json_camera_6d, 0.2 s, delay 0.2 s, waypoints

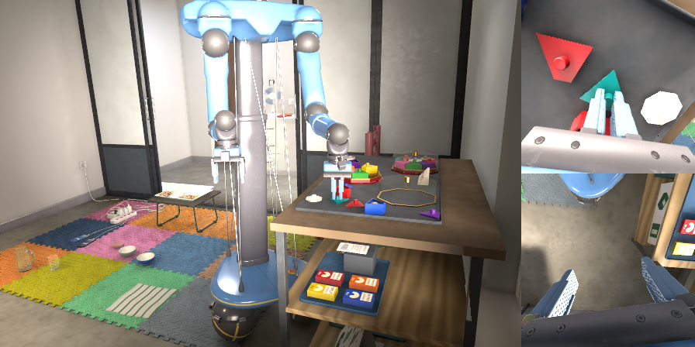R -117 23 1421, 5 97 23, 99 -2 -16, 94. L 275 79 1350, 4 97 24, -97 -1 23, 13. Base. Camera 1268, -5 -97 -25
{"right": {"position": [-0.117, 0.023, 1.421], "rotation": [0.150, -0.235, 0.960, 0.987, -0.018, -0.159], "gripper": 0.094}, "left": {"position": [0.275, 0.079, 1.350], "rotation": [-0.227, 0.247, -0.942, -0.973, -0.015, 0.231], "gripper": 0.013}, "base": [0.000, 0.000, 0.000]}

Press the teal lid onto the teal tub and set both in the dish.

{"right": {"position": [-0.118, 0.023, 1.421], "rotation": [0.151, -0.235, 0.960, 0.987, -0.019, -0.159], "gripper": 0.094}, "left": {"position": [0.274, 0.075, 1.348], "rotation": [-0.226, 0.251, -0.941, -0.973, -0.006, 0.232], "gripper": 0.000}, "base": [0.000, 0.000, 0.000]}
